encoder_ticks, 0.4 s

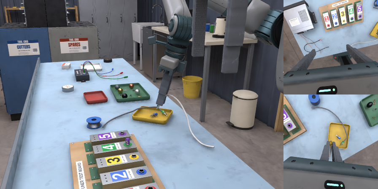R joints 122 29 -127 128 -92 66 -54, 515 -166 85, 21 -13 -97, -53 -85 0, 10. L joints 126 43 -99 106 120 -98 63, 523 230 317, 0 0 -100, 0 -100 0, 128. Torso joints 684. Camera 739 696 417, -17 -93 -33, -98 18 0
3436,2374,607,3506,1005,2797,1430,10,3486,2542,919,3253,3409,930,2760,128,684

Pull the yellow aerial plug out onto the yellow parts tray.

3397,2388,612,3526,949,2819,1470,0,3486,2542,920,3254,3409,930,2760,128,684
